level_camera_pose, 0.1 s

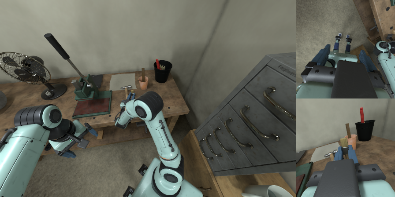R -116 545 489, 19 -3 98, 98 0 -19, 20. L -276 451 124, 0 100 0, 59 0 81, 94. Camera 684, 0 77 64, 100 0 0
R471636372519497598598500481020 L431613281500600500559500581094

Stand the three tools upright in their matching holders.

R471636372519498598598500481040
